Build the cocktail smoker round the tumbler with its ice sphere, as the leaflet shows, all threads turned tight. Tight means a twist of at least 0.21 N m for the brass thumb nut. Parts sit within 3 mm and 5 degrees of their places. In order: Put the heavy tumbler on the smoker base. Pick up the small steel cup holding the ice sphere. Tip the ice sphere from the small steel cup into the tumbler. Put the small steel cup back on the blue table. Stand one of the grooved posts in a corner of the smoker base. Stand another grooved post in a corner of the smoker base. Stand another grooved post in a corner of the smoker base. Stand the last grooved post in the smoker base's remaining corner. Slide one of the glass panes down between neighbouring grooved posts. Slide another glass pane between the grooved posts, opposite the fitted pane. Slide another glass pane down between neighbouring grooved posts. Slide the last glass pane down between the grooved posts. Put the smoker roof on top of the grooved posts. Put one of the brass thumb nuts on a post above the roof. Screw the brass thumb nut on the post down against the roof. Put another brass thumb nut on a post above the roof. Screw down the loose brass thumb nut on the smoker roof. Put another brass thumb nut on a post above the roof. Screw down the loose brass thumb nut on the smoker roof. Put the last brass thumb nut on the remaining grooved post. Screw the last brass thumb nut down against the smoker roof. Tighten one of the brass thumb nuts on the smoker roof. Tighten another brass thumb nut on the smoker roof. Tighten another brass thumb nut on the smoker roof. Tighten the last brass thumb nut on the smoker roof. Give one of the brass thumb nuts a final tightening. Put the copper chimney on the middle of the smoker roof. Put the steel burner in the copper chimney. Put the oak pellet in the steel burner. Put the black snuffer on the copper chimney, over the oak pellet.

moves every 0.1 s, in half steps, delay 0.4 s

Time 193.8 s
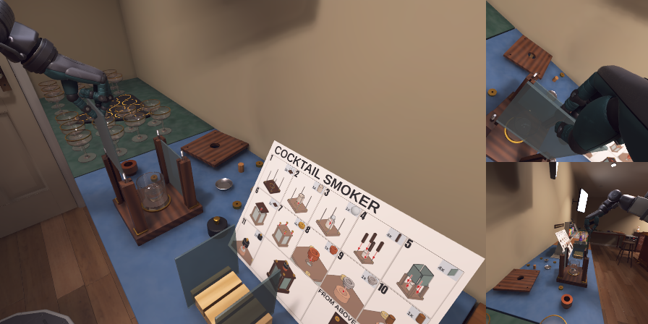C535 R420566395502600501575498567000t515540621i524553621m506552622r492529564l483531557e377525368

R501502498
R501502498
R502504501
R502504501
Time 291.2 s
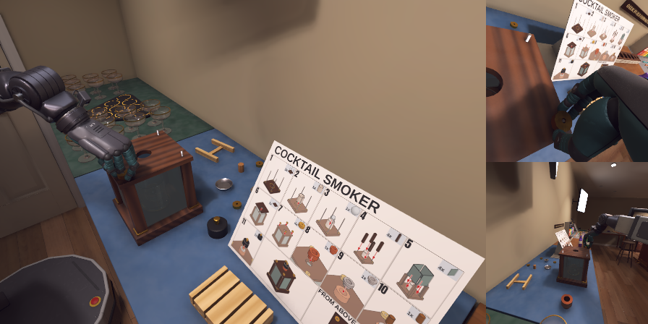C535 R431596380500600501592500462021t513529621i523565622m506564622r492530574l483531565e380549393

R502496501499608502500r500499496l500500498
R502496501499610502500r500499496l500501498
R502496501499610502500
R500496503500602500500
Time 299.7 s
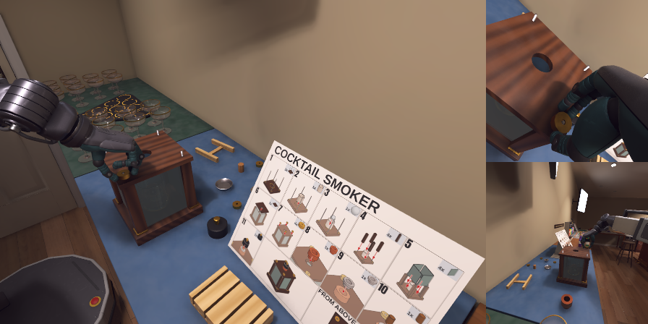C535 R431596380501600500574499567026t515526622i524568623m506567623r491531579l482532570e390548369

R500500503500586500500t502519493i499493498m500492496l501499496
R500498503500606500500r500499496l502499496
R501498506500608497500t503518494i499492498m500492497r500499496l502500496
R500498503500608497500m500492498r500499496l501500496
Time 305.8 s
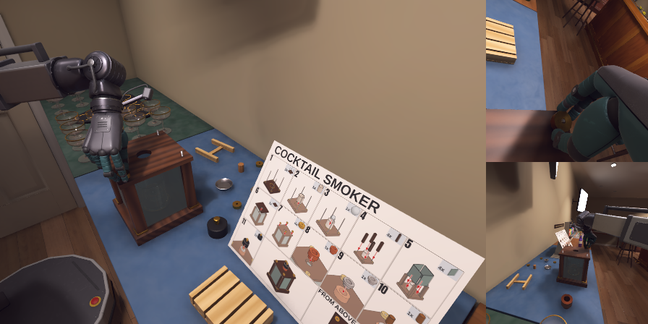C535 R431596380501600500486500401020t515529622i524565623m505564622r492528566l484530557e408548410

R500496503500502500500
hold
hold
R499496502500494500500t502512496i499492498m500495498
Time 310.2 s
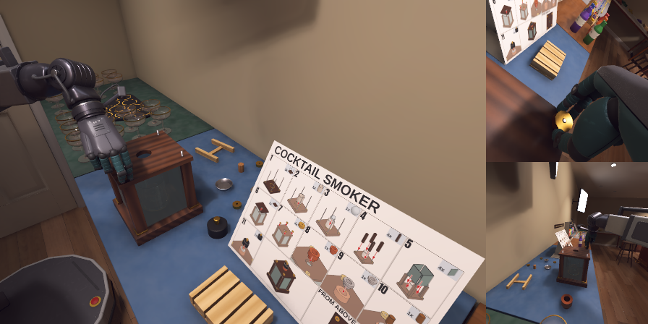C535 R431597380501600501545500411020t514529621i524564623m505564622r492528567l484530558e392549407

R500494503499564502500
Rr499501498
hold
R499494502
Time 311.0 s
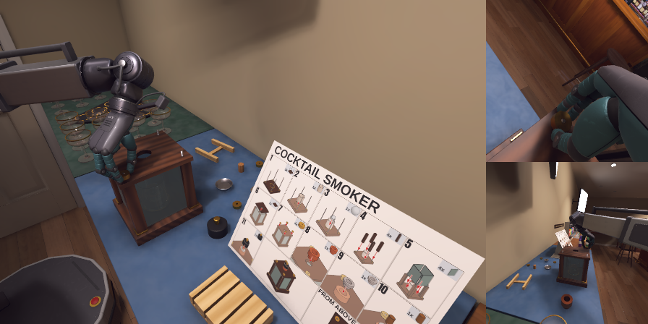C535 R431597380500600499450500413020t515529621i524564623m506563622r492529564l483531557e416548408

R499496502500494500500t503513495i499492498m500494497
R499494502500482500500t501506498i499497499m500498499r500500499
R500494503500450500500t499500500i500501500m500501500r501500500
R502496501500414500500t499500500r499500500
R500498503500398500500t499499500i500501500m500501500r499500500
R500500503498394499500i500501500m500501500r499500500
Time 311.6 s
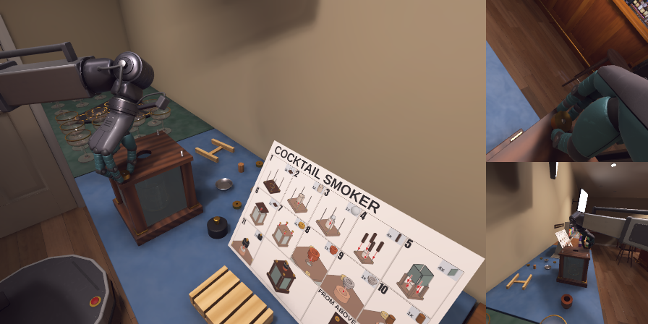C535 R431597380500600500454500411020t516528622i524564623m506563622r492529564l483531557e414548409

R503502502498394499500t500498500i500502500m500502500
R500502503498392499500t500496500i500505500m500506500r500500502l500500502
R500502503498392499500t500496500r500501505l500500504
R502500504498394499500t500498500m501504500r500501506l500500509
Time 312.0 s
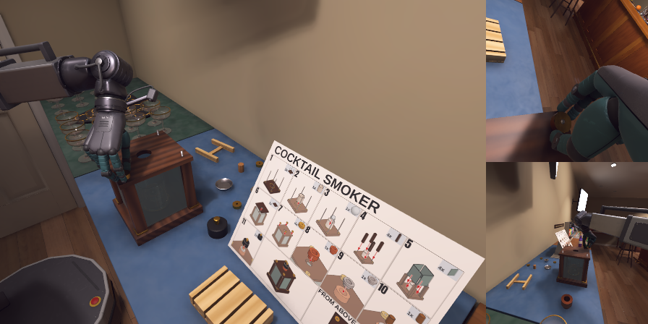C535 R431596380500600500514500401024t515527622i524566623m505565622r492529565l483531557e396548408

R503500502501394498500l500500506
R502502501501394498500i500501500m501501500r500501503l500501508
R502502501501396498500r500501503l500501506
R502500504500394500500r500501503l500501506
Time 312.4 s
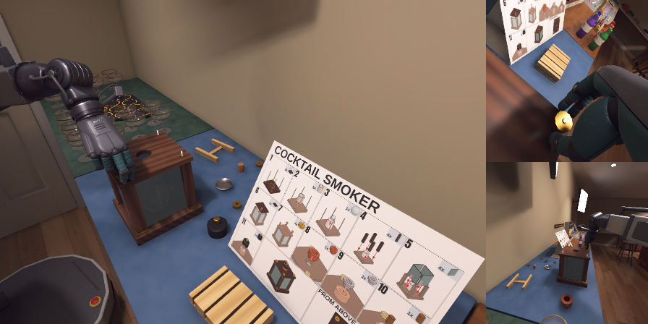C535 R431597380499600499581500441033t515523622i524571623m505571622r492529568l483531559e381549397

R502500504502392501500r500501503
R500500503502398501500r500501503
R502500501503438500500
R502500501503478500500
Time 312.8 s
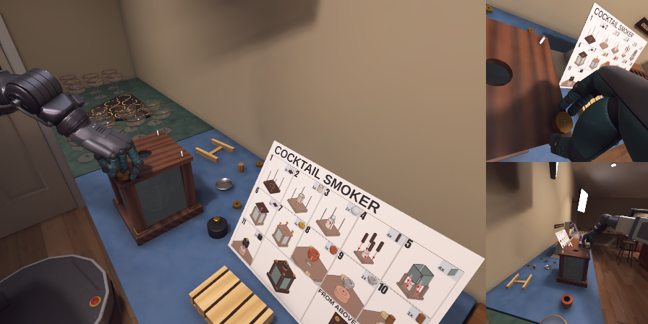C535 R431597380501600498599500515034t515523622i524572623m507572622r492530575l482532567e382549380

R500500503502496501500
hold
Rt500502500
Rt500505500i500496500m500496500
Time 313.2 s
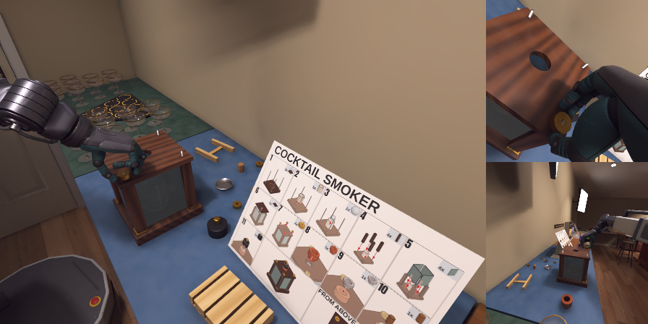C535 R432597380502600499574499567034t515523622i524572623m507572622r492532578l482532570e389549369

R499498504
Rt500501500
Rt500499500i500496500m500496500
R500500503i500496500m500496501
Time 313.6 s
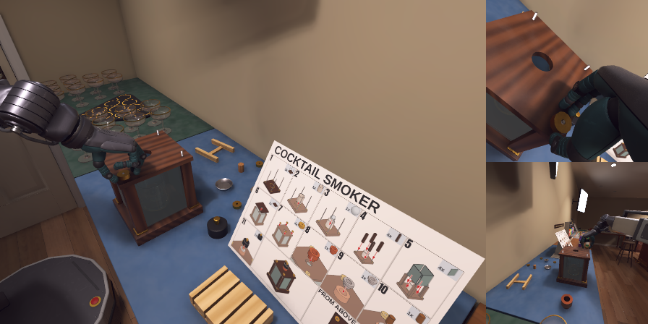C535 R432597380501600500574499567032t515525622i524571623m507571622r492532578l482532570e390549369

R500500503500508500500i500496500
R499500502500546500500t501505499i500499500m499500500r500500499
R499498502500586500500t501512497i500497499m500497498r500499497l501500498
R499498502500604500500t502519495i499494498m500494497r500499496l501499496
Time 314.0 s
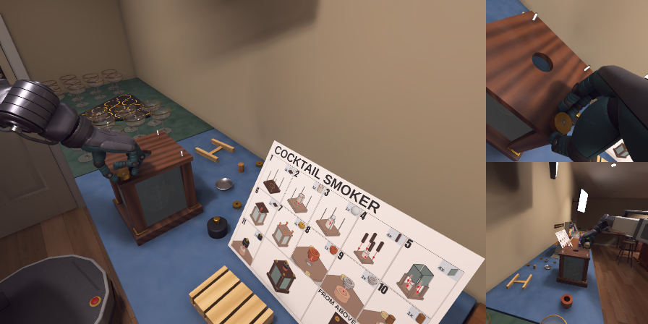C535 R431597380501600500574499567027t515524622i524566623m507566623r492532578l482532570e390549369

R500498503501608498500t502520494i499492498m500492497r500499496l502499496
R500498503500610497500r500499496l502499496
R500496503498608499500t504517494m499492497r500499496l502500496
R500496503498608499500t504516495r500499496l501499496
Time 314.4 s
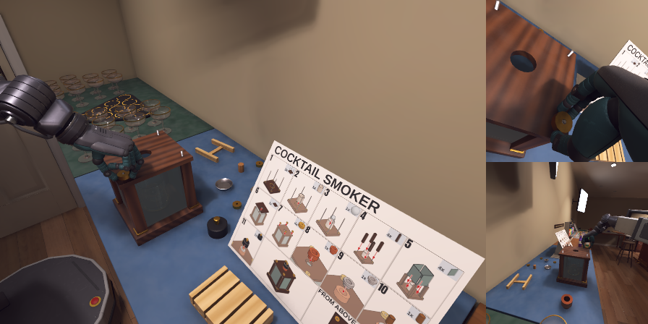C535 R431597380500600500598500521021t514528621i524564622m506564622r492531576l482532568e381549380

R502496501498608499500i498492498r500499496l501499496
R502496501498608499500i498491498r500499496l500499496
R500496503498608499500r500499496
R499496502499610502500r500499496
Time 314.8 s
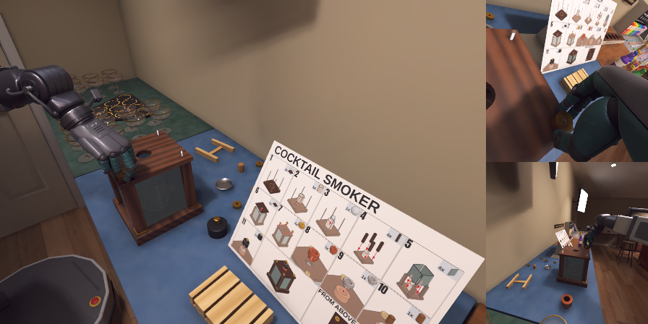C535 R431597380500600501583500444020t514529621i524564623m506565622r492530572l484531563e381549398

R499494502499608502500r500499496l500501499
R499494502499608502500
R499494502499600502500
R499494502499566502500r500500497l500501499
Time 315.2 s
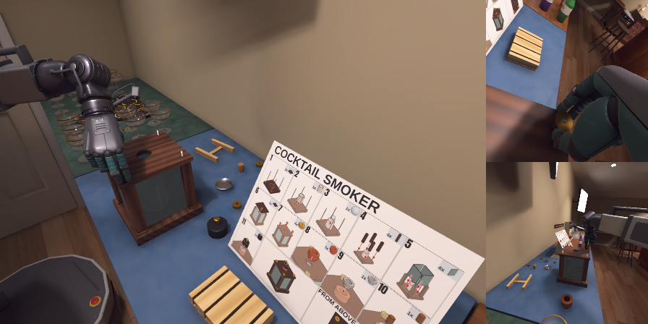C535 R431597380501600501516501401020t515529622i524565623m506564622r492529568l484530559e397549409

hold
R498494503
hold
R499498502500500500500
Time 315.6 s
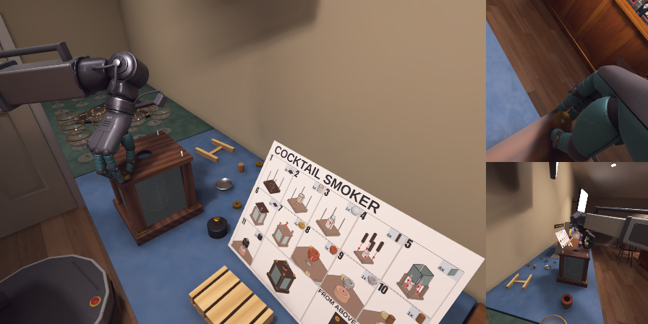C535 R431597380501600499452500412020t515529622i523564623m506564622r492528566l483531558e415548409

hold
Rm500494498r499501498
hold
R500498503
hold
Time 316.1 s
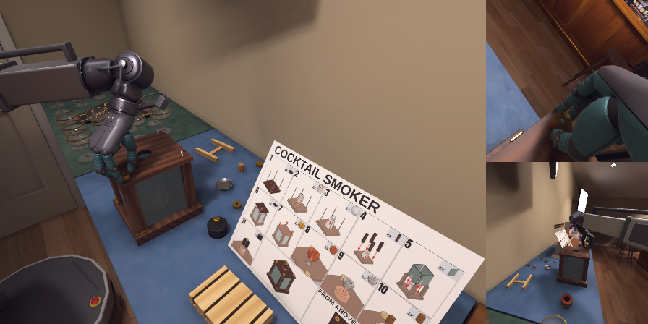C535 R431597380501600499450500413020t515529622i523564623m506563622r492528564l483531556e416548408

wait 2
Rt501516495i499492498r500500499
R499496502500494500500t500508498i499496499m500497499
R499494502500484500500t501500500i500501500m500501500r499500500
R499494502500450500500t500499500r499500500
R500496503500414500500i500501500m500501500r500500499
R500498503499396502500t499500500i500501500m500501500r500500499
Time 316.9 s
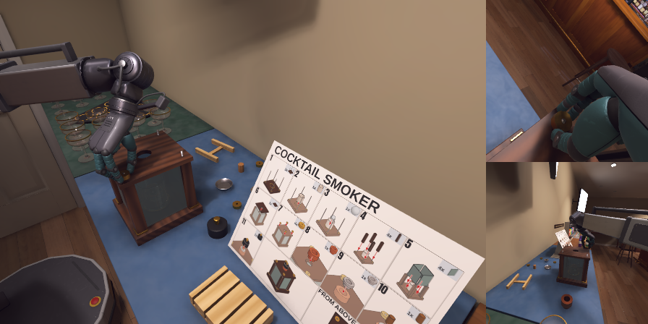C535 R431597380500600500452500412020t515528622i524564623m506563622r492529564l483531556e415548408

R500500503497392500500t500499500i500501500m500502500r500500501l500500501
R502502504498394499500t500495499i500505500m500506500r500500502l500500502
R502502504498394499500r500501505l500500505
R502502504500392497500t500497500i500504500r500501505l500500506
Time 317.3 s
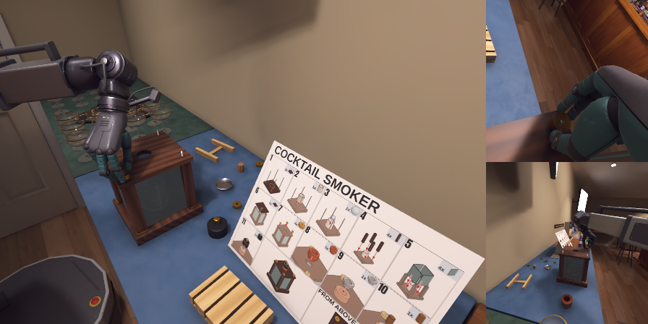C535 R431596380499600500505500400024t515527622i524566623m506565622r492529564l483531556e401548409

R500500503501394498500m501502500l500501509
R502500501500394500500r499502508l500500505
R503500502500394497500t500501500l500501503
R503500502501396498500r500501506l500501502
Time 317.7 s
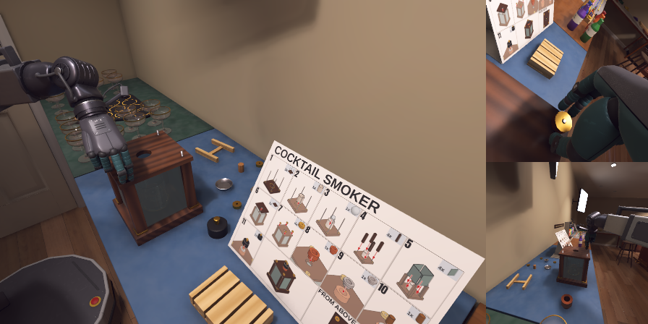C535 R431597380499600499575500434034t515522621i524571623m506571622r492529569l482531560e383549400

R502500501500396500500l500501505
R502500501501394498500
R500500503503398500500l500500504
R500500503502436501500
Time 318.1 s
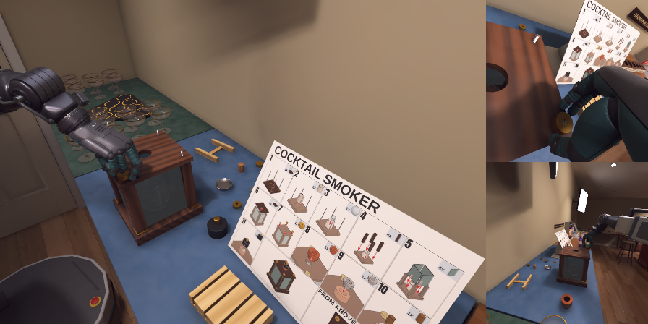C535 R431597380500600499600500506034t515523622i524572623m507572623r491531576l482532566e380549384

R502500501502476501500
hold
R500498503
hold
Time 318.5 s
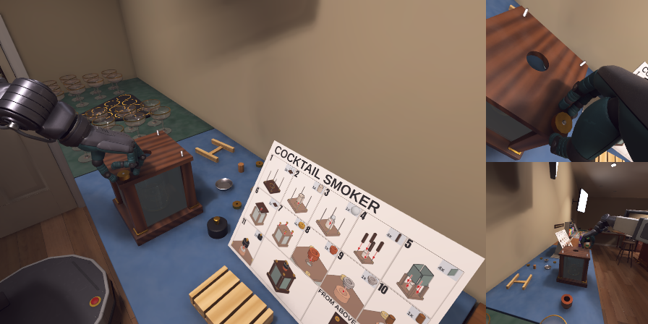C535 R431597380501600499575500566034t515523622i524572623m507572623r492531578l482532570e389549370

hold
Rt500503500i500497500m500497500
R502500504t500505500i500496500m500496500
Ri500495500m500496500
R500500503500502500500t500499500i500495500m500496500
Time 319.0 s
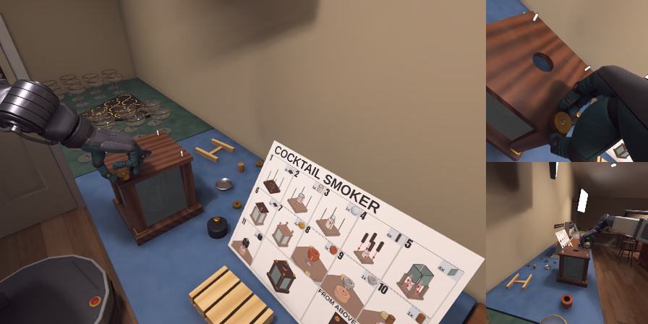C535 R431597380501600500574499568034t515523622i524572623m507572623r492531578l482532570e390549369

Rt500499500i500495500m500496500
R500500503500506500500t500503499i500499500m499500500
R500500503500540500500t501510498i500498499m500498499r500500498l501500499
R500500503500576500500t501517495i499495498m500495498r500499496l501499496
R500498503500592500500t502520494i499492498m500492497l502499496
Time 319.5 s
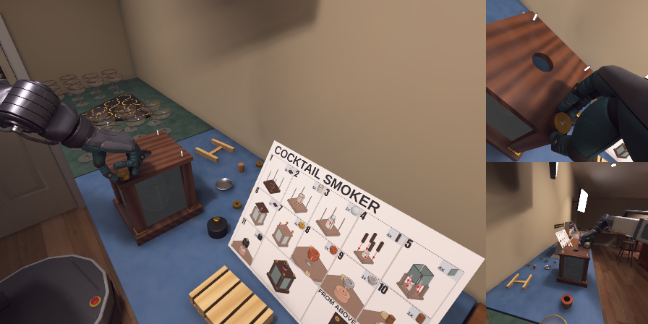C535 R431597380501600500574499567027t515524622i524566623m507567623r492531578l482532570e390549369

R500498503500596497500r500499496l502499496
R500498503500598497500r500499496l502500496
R500496503498596499500r500499496l501499496
R502496504498594499500t505517495r500499496l501499496
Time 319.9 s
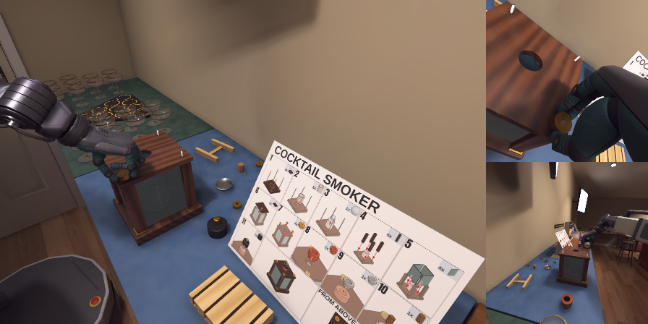C535 R431597380500600500594500535021t514528621i524564622m506564622r492530576l482532568e382549378

R500496503498596499500r500499496l500499496
R500496503498596499500r500499496
R500496503498594499500t505516495i498492498r500499496l500500498
R500494503498580499500r500499496l500501498
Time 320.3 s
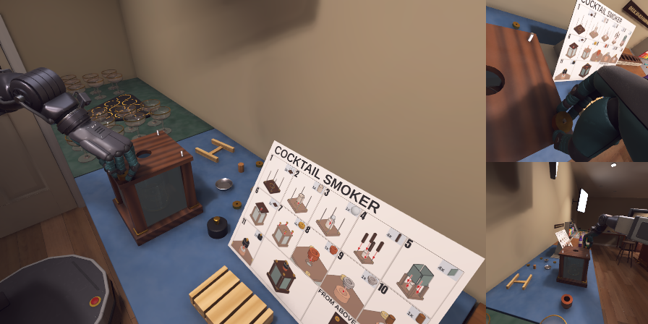C535 R431597380500600500594500465020t513529621i524564623m506564622r492529572l484531563e380549394

R500494503500564500500
R500496503500558500500
R500494503499556502500i499491498r500500497l500501499
R500494503499554502500
